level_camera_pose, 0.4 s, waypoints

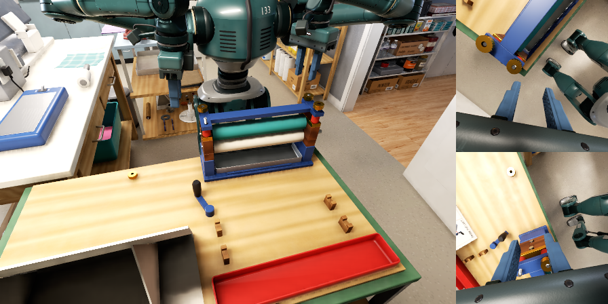R -131 295 545, -9 100 -1, -4 0 100, 37. L 215 284 661, 0 100 -1, -64 1 77, 36. Base. Camera 548, 0 66 75, 100 1 0
R467574386491600499496500600037 L554571415500600499436501577036 B500500500

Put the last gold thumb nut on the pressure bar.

R443600379477597499499500600037 L552568421500600500436500577036
